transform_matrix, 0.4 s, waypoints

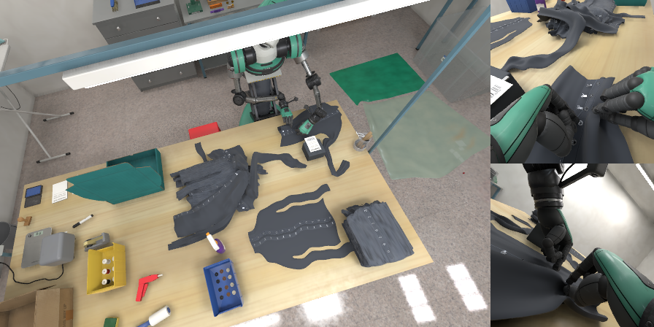R 518 71 30, 65 -2 -76, 76 -4 65, 0, tips 15 37 125, 17 52 126, 6 45 63, -10 43 56, -22 42 51. L 558 103 16, -41 -30 -86, -70 71 9, 0, tips 21 -44 80, 17 -48 124, 6 -43 75, -10 -40 66, -22 -39 60. Base. Camera 1425 -381 1450, -44 3 -90, 24 97 -8
right matrix: 0.041 0.762 0.646 0.518 0.999 -0.037 -0.019 0.071 0.009 0.646 -0.763 0.030; gripper: 0.000; thumb: 0.015 0.037 0.125; index: 0.017 0.052 0.126; middle: 0.006 0.045 0.063; ring: -0.010 0.043 0.056; little: -0.022 0.042 0.051
left matrix: -0.581 -0.704 -0.410 0.558 -0.641 0.705 -0.303 0.103 0.502 0.087 -0.860 0.016; gripper: 0.000; thumb: 0.021 -0.044 0.080; index: 0.017 -0.048 0.124; middle: 0.006 -0.043 0.075; ring: -0.010 -0.040 0.066; little: -0.022 -0.039 0.060
base: 0.000 0.000 0.000

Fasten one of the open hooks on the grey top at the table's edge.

right matrix: 0.039 0.892 0.451 0.514 0.999 -0.038 -0.011 0.069 0.007 0.451 -0.892 0.028; thumb: 0.021 0.078 0.102; index: 0.025 0.012 0.101; ring: -0.011 0.043 0.056; little: -0.021 0.041 0.051
left matrix: -0.578 -0.705 -0.411 0.559 -0.644 0.703 -0.300 0.103 0.500 0.091 -0.861 0.012; thumb: 0.021 -0.045 0.081; index: 0.016 -0.053 0.126; ring: -0.010 -0.040 0.067
